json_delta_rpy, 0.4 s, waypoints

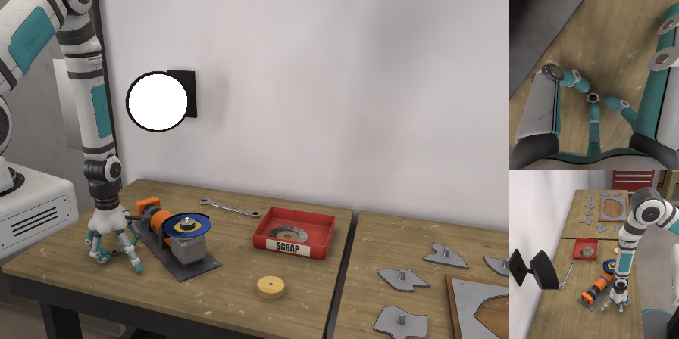R 395 118 860, 0 0 -100, -87 49 0, 32, tips 0 -24 132, 113 -37 129, 14 20 133, -14 20 133, -111 -36 131. Base. Camera -221 -683 1480, 80 47 -37, 51 -86 0

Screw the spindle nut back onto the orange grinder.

{"arm": {"position": {"x": 0.7, "y": 0.3, "z": 0.2}, "rotation": {"roll": 0.1, "pitch": -0.1, "yaw": 0.0}, "grip": 0.14, "thumb": {"thumb_x": 0.0, "thumb_y": 5.0, "thumb_z": 0.0}, "index": {"index_x": 0.1, "index_y": 0.1, "index_z": -0.1}, "middle": {"middle_x": -2.5, "middle_y": -3.5, "middle_z": 0.0}, "ring": {"ring_x": 3.0, "ring_y": -5.0, "ring_z": 0.0}, "little": {"little_x": -2.2, "little_y": -0.7, "little_z": -2.2}}}
